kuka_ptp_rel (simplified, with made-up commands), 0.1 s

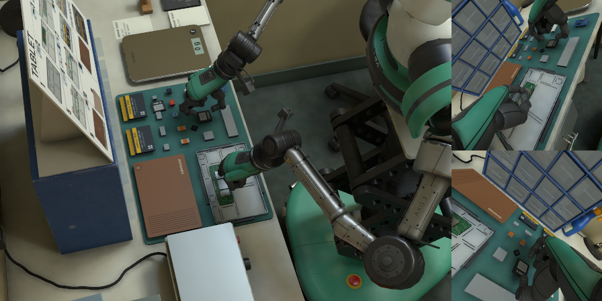R joints 42 50 -58 118 24 -70 57, 479 -142 28, -1 0 -100, 100 8 -1, 22, tips 17 21 107, 17 72 108, 6 43 74, -10 40 66, -22 39 59. L joints 49 47 -68 122 35 -71 45, 413 75 28, -12 6 -99, -89 43 13, 0, tips 32 -78 94, 29 -109 122, 5 -41 64, -10 -38 59, -22 -37 55. Torso joints 228. Base. Camera 604 914 1370, -10 -57 -82, -99 15 1

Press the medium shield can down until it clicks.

R: PTP_REL {A1 -0.03, A2 0.06, A3 0.01, A4 0.11, A5 -0.03, A6 -0.01, A7 0.05}
R: GRIP(21.9)
L: PTP_REL {A1 0.25, A2 0.19, A3 0.35, A4 0.77, A5 0.41, A6 -0.72, A7 0.13}
